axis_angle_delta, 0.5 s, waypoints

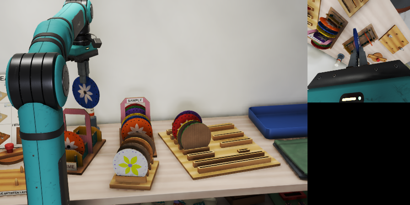R 644 -49 303, 1 -1 -100, -81 59 -1, 5. Camera -861 -190 716, 95 -6 -32, -7 -100 -3

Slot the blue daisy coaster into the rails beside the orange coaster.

position: 0.9 6.3 -6.5; rotation: 0.02 0.01 1.00 20.6; gripper: 0.0
